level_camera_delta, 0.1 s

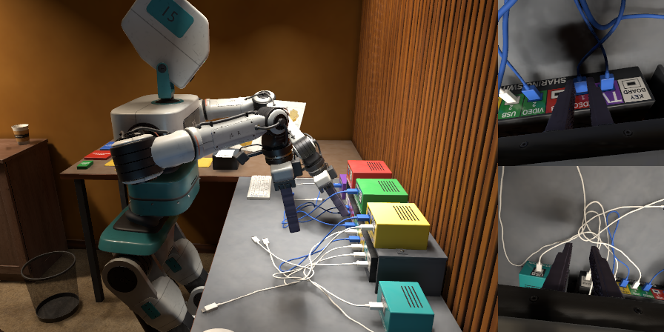R 100 446 842, 21 98 0, 2 0 100, 30. L 309 584 1187, 53 85 -5, 9 0 100, 20. Base. Camera 634, -1 33 94, 100 2 0

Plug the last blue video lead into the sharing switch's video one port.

R501501500500500500500 L513496499500500497480 B500500500
